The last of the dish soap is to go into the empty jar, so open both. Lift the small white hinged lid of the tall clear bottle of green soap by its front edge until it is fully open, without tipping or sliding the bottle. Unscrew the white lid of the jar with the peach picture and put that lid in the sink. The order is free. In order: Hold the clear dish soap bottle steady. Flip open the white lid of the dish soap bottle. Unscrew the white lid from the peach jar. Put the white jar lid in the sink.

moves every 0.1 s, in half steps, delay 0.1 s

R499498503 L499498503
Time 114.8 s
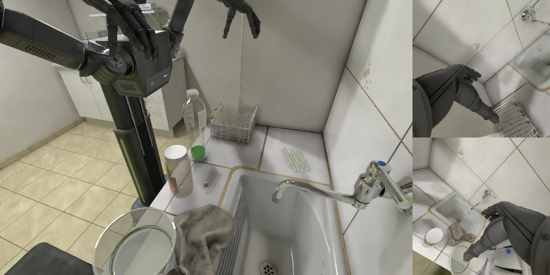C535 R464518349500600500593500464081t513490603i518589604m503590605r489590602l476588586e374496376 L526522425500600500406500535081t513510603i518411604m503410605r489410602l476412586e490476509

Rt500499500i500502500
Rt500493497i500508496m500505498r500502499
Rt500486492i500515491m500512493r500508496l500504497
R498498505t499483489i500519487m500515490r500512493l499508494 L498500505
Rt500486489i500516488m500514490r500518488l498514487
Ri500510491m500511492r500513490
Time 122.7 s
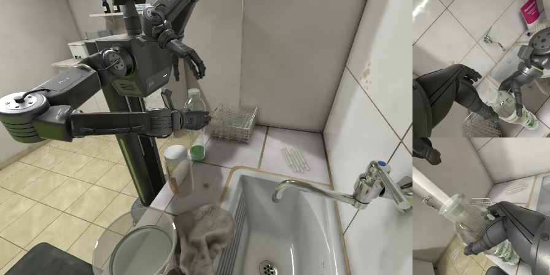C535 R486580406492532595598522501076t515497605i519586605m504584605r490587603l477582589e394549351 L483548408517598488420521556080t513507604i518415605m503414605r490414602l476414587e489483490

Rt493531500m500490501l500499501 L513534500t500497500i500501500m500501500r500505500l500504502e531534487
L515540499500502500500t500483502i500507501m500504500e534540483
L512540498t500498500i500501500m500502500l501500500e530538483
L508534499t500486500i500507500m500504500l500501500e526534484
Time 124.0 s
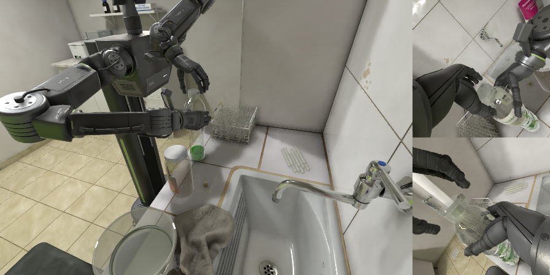C535 R486580406492532595597522501076t514496605i519585606m504584606r490586603l478582589e394549351 L486559407517598488421521558068t513501604i518421605m503421605r490420602l476420589e498493486

L496496501500498500500t500491500i500509500m500508500r500508500l500516503
Lt500487500i500513500m500512500r500512500l501517502
Rt492531500 Lt500488500i500513500m500512500r500512500l501512500
Lt500489500i500512500m500512500r500512500l500503500
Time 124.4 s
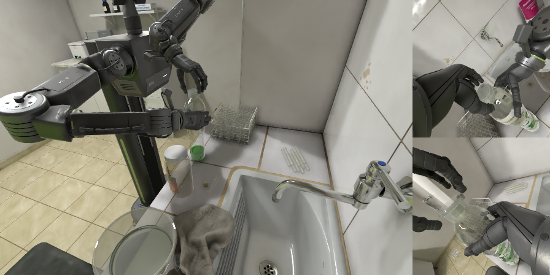C535 R486580406492532595597522501076t514496605i519585606m504584606r490586603l478582589e394549351 L486559407517598488420521557048t513491604i518431605m503430605r490430602l477437592e498493486

Lt500490500i500505500m500510500r500510500l500502500
Lt500497500i500499500m500505500r500505500
Lt500491498i500506499m500502499r500504500l500502500
L499500503t503469489i499519495m500508497
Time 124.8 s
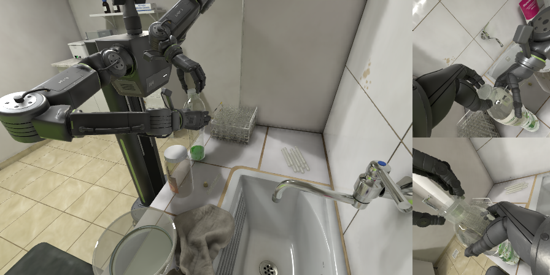C535 R486580406492532595597522501077t513495604i519585606m504583606r490586603l478582589e394549351 L486559407517598488420521557036t513485605i518436605m503437606r490440602l477440592e498493486

Lt506453474i499530489m500515494
Lt507451469i499532487m501517493
Ri498485502r500495501l500499501 L499498504500500500500t507451469i500535486m501520493r500501500l500501500
Lt506452469i500536485r500503500l500503500
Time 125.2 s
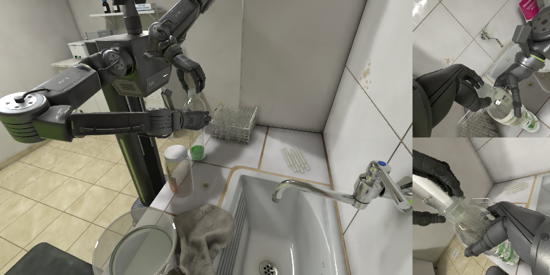C535 R486580406492531595597523501077t513495604i519585606m504584606r490586603l478582589e394549351 L486559406517598488421521557030t514480604i518437605m503437605r490442602l477441592e497493486

L499502504t504456474i498533487
R499506504m500489500l501496502 Lt502463479i498526491m501517495
Lt501469485i498522493m502514495
Lt500477490i499518495m502512496
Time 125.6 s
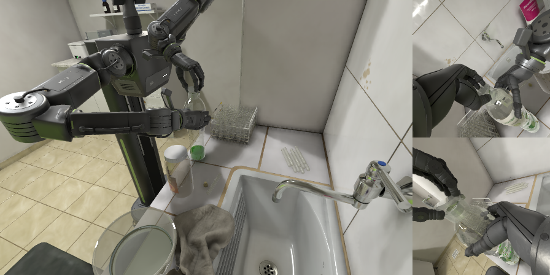C535 R486580406492532595597522501076t513495605i518584605m504584606r491587603l478582589e395549351 L485558407518598487421522557025t516476603i519439605m502437606r490445602l477443592e497493486

Rt493531500m499489500l500498501 Lt498485495i499513497m502509497
L501508504503500503500t497494498i499509498m501507498
L501508504505500507500t497495499i499508499m501506499
L501508502507500508500t497492498i499509498m501507498
L501506502507500508500t498486496i499511498m501508498
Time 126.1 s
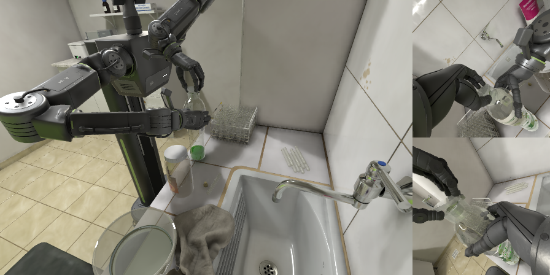C535 R485580407492532595597522501076t513495604i518584605m504584606r491587603l478582589e394549351 L485558407516598488420520557026t516478603i518440605m503438605r490445602l477443592e498493486

Lt500475490i499517495m501511497
Lt501466484i499522493m501513496
L499508504t502466483m501514496
hold
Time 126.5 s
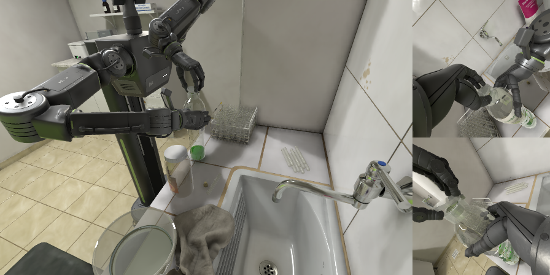C535 R485580406492532595597522501076t513495604i518584605m504584606r491587603l478582589e394549351 L485558407514598490420517557026t516477604i518440605m503438605r490445602l477443592e498493486

Rt494531501i499487503 Lt500471487i499520494m501513497
L501506502t500475490i499518495m500512497
Rt502536501i499485502m499493500r499498500l498502499 L504504499504502505500t499500500i499508498m500502499r500494501l500495501
L509496495505502507500t497522506i499493501m500490500r500485501l499484500
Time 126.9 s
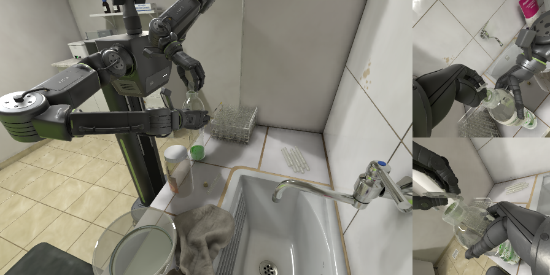C535 R485580407492532595598522501078t511493604i519584606m504582606r491585603l478581589e394548351 L486557407514598490420518557008t516461598i519441605m503441605r490445602l477443592e498493486

L512488493t497536506i499481501m500482501r500480500l500481498
Rr499496501l499501500 L514482493t498537504i500479501m500481501l500483497
Rt498533500i498483503m499491500 L518474491t499522501i500486500m500489500r500489499
Rt497533500r500495501l500499500 L519472489t500508499i500496499
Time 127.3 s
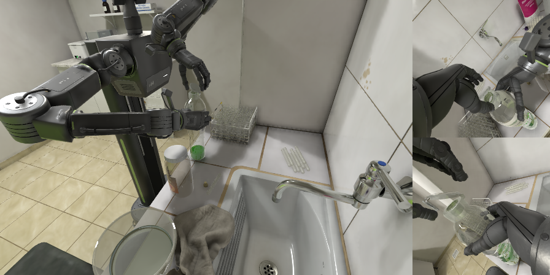C535 R486580406492531595598522501076t515496605i519584605m504584606r490587603l477583588e394549351 L488555405512599492420514558062t513497605i518422606m503423606r490425603l476422591e499494487

L527472482
Rt496532500i498479503l499500500 L534476477
Rt495533500l499506497 L541482472
L547488470e500512489
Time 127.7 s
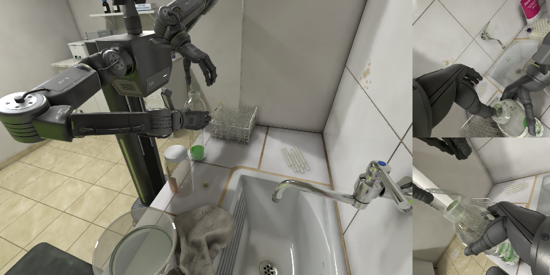C535 R486580406492531595598522501076t514496605i518585605m504584606r490587603l477583588e394549351 L493551401511599492420514558067t513500604i518421605m503421605r490421602l476420590e500494487

L548498468501500502500e503518484
L548508468e511534479
Rt495532500i499482503m500491500 L539520473504500505500e522548477
L531528480505500507500
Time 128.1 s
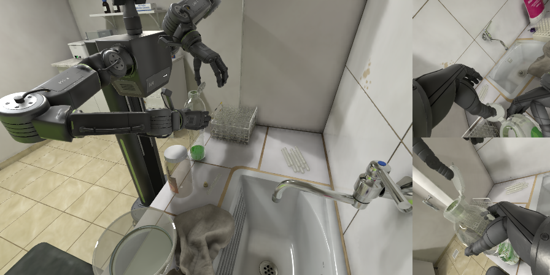C535 R486580406492531595597522501076t513496605i518585606m504584606r490587603l476588586e394549351 L501551395510599493420512558067t513501604i518421605m503421605r490421602l476420590e501498485

L521528488505500507500
Rt494532500i499480503 L512522493502500506500
L506514498
L503508501
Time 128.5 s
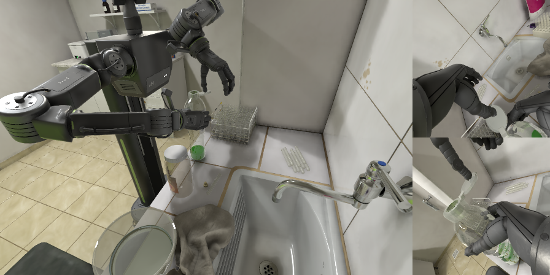C535 R486580406492531595597523501076t513496605i519585605m505584606r490587603l476588586e394549351 L505555393506600496419507558067t513500604i518421605m503421605r490421602l476420590e504504482

hold
hold
hold
Rt493532500r501495501 L499500503
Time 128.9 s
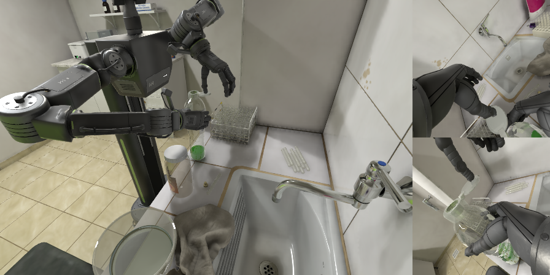C535 R486580406492531595597523501076t513496605i519585606m505584606r491587603l476588586e394549351 L505556393506600495419507558067t513500604i518421605m503421605r490421602l476420590e504505482

L499502503
L499504503
hold
L501504502
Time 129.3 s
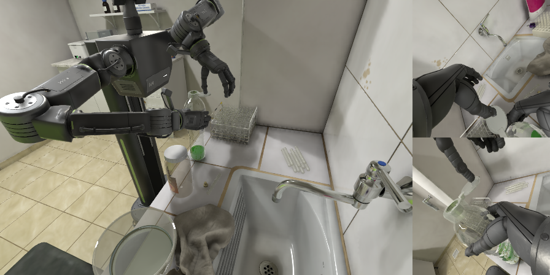C535 R486580406492531595597523501076t513496605i519585606m505584606r491587603l476588586e394549351 L505556393506600495419507558067t513500604i518421605m503421605r490421602l476420590e504505482

hold
hold
Lt499499501
hold
hold
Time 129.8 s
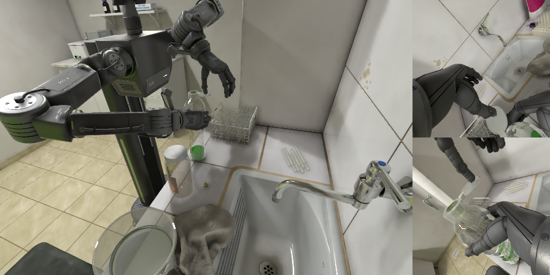C535 R486580406492531595597523501076t512496605i519585606m505584606r491587603l476588586e394549351 L505556393505600496419507558067t513501604i518421605m503421605r490421602l476420590e504505482

R501500502
hold
hold
hold
R499498503500500500500
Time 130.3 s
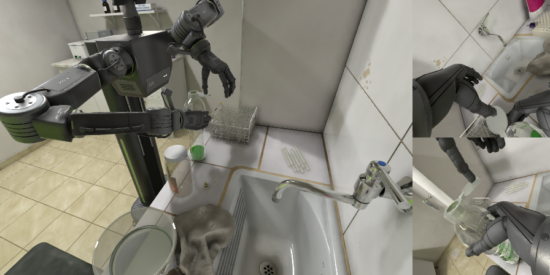C535 R486580406492531595597523501076t511496605i519585606m504584606r491587603l476588586e394549351 L505556392505600496419507558067t513500605i518421605m503421605r490421602l476420590e504505482

hold
Lt499499499
Lt498499499
R499498503500500500500
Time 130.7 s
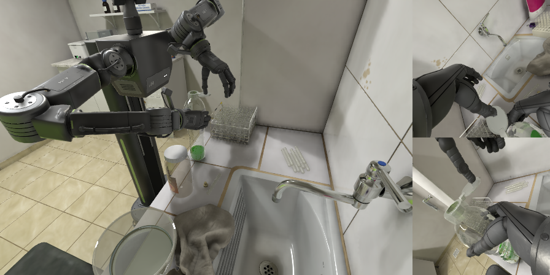C535 R485579406491531595597524501076t510496605i518585605m504584606r491587603l476588586e394548351 L505556392505600496419507558067t513501605i518421605m503421605r490421602l476420590e504505482

hold
Rt498531501m500490500r500494501 L499502504t498498500
hold
hold
Rt500517502i500489502m500494500r500496501 L499500504
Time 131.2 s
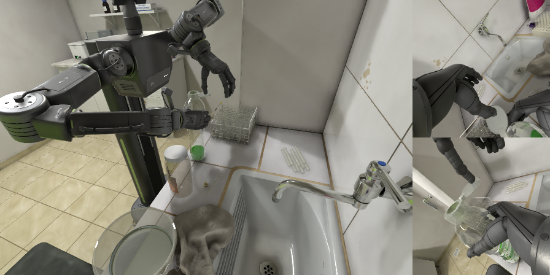C535 R485579406491531595597524501076t509496605i518585605m504584606r491588602l476588586e394548351 L505557392505600496419507558067t513500604i518421605m503421605r490421602l476420590e504505482

Rt500502500i500499500m500499500r500499500 L499496503t498498501
Rt500499500i500501500m500501500r500501500l500501499 L499488503t498499501
Ri500501500m500501500r500502500l500502499 L497480503
Rt500501500i500501500m500502500r500502499l500503498 L496476506t501501500
R499500503t499502501i500499500m500502500r500502499l500503498 L496474506
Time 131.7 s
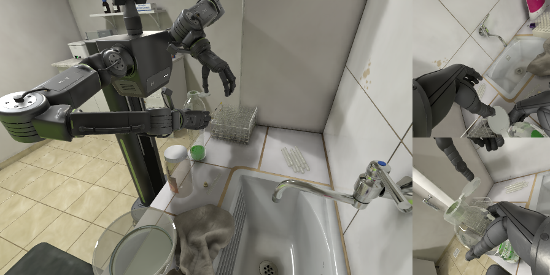C535 R486579406491531595597524501081t509491603i518589604m504586606r491590602l476589585e394548351 L505555392505600496419507558066t511499605i518421605m503421605r490421602l476420590e504505482

R501502497t501495498i500505497m500509497r500507496l500507495 L496472506
R504502488499500498500t502488494i500514491m500514493r499510494l499511491 L494468506
R505494473t506484490i499516488m499513492r499513492l498512489 L494470506
R506484457t503489493i499511491r499508495l499507493 L494474506
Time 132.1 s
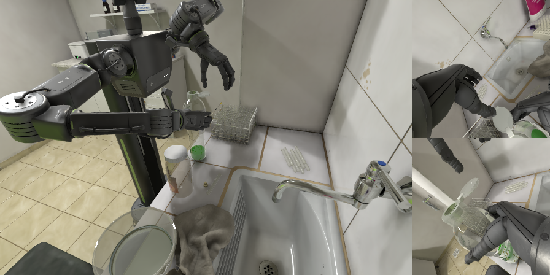C535 R486580405491531595597524501081t510485601i518593603m504595603r491596598l476595580e394549351 L504550393506600495419507558066t512500605i518421605m503421605r490421602l476420590e503503483

R506472447t501496497i500502496r499503498l500502498 L496484506
R508468446i500499500l501498502
R505470456t500502500
R504476471t499501500i500500501
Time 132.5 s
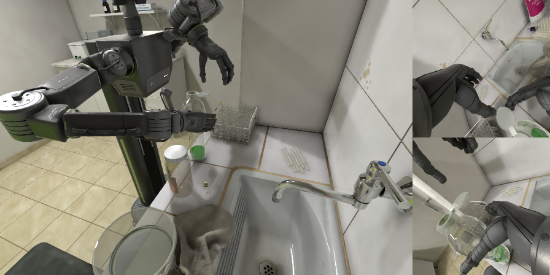C535 R487576396492531595597523501081t513475596i518603595m503603597r489604594l476601574e394547350 L504547393506600495419507558067t512500605i518421605m503421605r490421602l476420590e503502483

R501484485t500501500
R499492496
hold
hold
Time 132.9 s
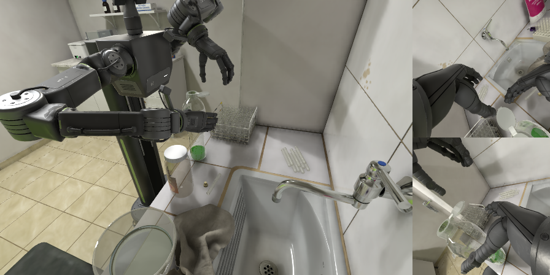C535 R488573392492531595597523501081t513476596i518603596m503603597r489603594l476600576e394547350 L504547393506600495419507558067t512500605i518421605m503421605r490421602l476420590e503502483

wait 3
Lt500504500i500495499m500498500
Lt501514497i500484495m500489497r500494499l500498499
Lt499523491i500475489m500478492r500483495l500491495
Lt498525486i500476486m500476489r500477491l499484490
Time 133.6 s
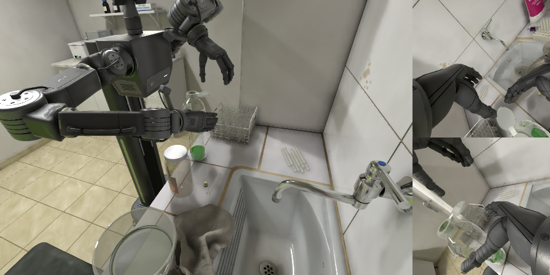C535 R488573392492531595597523501081t513476595i518603596m503603597r489603594l476600576e394547350 L504547393506600495419507558076t512505604i518415604m503418605r490419602l476420590e503502483

Lt500518487i500484489m500480489r500478489l498480484
Lm500488492l499486487
Lr500491493
Lr500495496
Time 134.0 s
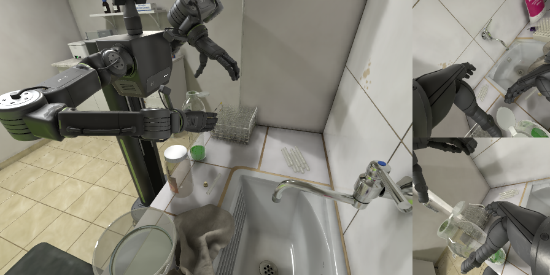C535 R488573392492531595597523501081t513476595i518603596m503603597r489603594l476600576e394547350 L504547393506600495419507558081t512530591i518391590m503391592r489394591l475400576e503502483

R499498503t500502502i500497502m500497502r500497502l500498502 L497498503t500497503i500503503m500503503r500503503l500499499
R497496499496500501500t500508505i500492506m500491506r500492506l500493506 L488496509499500503500t500495504i500505504m500505504r500504504
R495494493492502501500t500511507i500488508m500488508r500488507l500490509 L476494517498500505500t500496504i500505504m500505504r500504504e499488509
R491490486485506501500i500491505m500495503r500492505l500491507 L454490532493500511500t500496503i500502501m500501500r500502501e494470524
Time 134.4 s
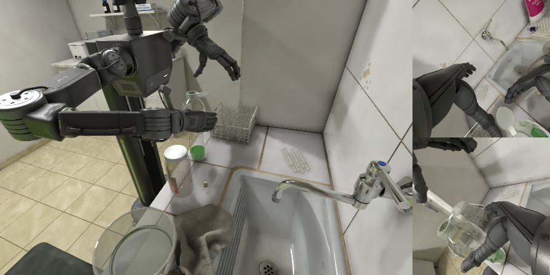C535 R488573392492531595597523501081t513479597i518600598m503599600r489600596l476597578e394547350 L503547394505600495419507558081t512529591i518393592m503392593r489393591l476399575e503501484

R488486479480508503500i500493503m500495502r500494503 L433486544490502514500t501483509i499509504m500505501e494462536
R485480471472510504500t500503501m500497501 L413484555486502520500t500499501i500499500m501500500e500466542
R483476464466512506500t500502501 L400484560485502524500t500490505i500506504m500504503e498464548
R482476462464512507500 L395488563484502527500t500508496i500497499m500499501e494460549
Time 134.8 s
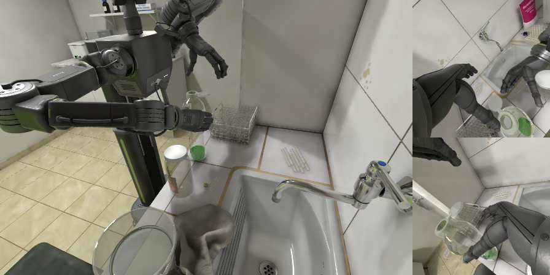C535 R486571388495542591597525494081t513488603i518590604m503591604r489591602l476589585e391541351 L493545399498599490419504558081t513518598i517399596m503396595r490395592l475399574e502496489

R481478460462512507500 L393492562485502529500e495468544
R481478460462514507500 L392500560486502531500e502482535
R481478460462514505500 L393512556486502533500e507496525
R483480464462514505500 L396528548485500535500t500501499e510506509
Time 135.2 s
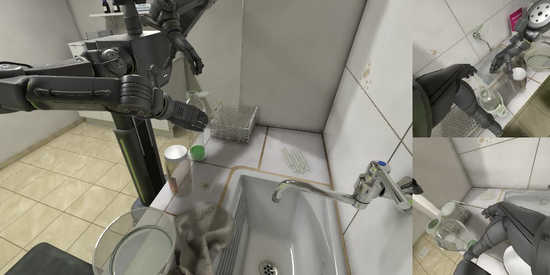C535 R484568380499561579595526481081t513489603i518589604m503590605r489590602l476589585e387530353 L474544409481596480419497559081t513525595i517396595m503396596r490395592l475399574e501490498

R484484468462512505500 L401544538486498537500e511516494
R483492472462512507500 L412566521486496539500e518532472
R483500476462512507500 L427582503486494537500e523554451
R483508483462514507500 L444596482483490534500e525576434
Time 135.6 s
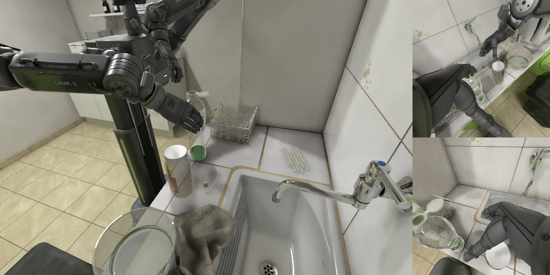C535 R481566373503578563592523467081t513489603i518589604m503590605r489590602l476589585e383520357 L456551415462588471421485559081t513526594i517396595m503396596r490395592l475399574e503492497

R484512486462514507500 L460602466481488530500e533614422
R485514488463514505500 L472602451477484525500e536654417
R485514488463514505500 L481600443473480520500e529686421
R483514489462512507500 L491598435469476515500e518700438
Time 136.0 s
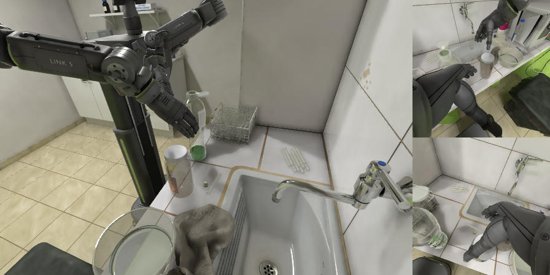C535 R478568369504590543587518455081t513489603i518589604m503590605r489590602l476589585e382509362 L448568409449576459420476556081t513526594i517396595m503396596r490395592l475399574e509510485

R484514491462512507500e513454523 L501596432467472510500e500706453
R484516491462512507500e529436534 L513594429468470505500e483704472
R484516491463514505500e534440530 L522588430467468502500e468694488
R487514492466512506500 L528580437470470498500e458672502
